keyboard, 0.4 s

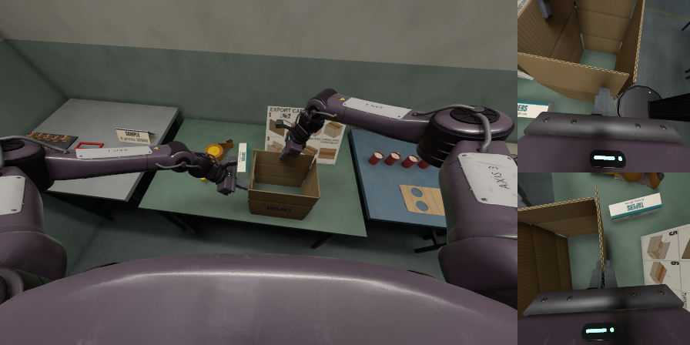R 99 583 453, -35 94 4, 13 1 99, 3. L -51 613 319, 66 75 1, 2 0 -100, 0. Base. Camera 847, 0 84 53, 100 0 0

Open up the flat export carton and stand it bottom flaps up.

R> f1 s1 x3 L> a19 r4 w27 e1 j1
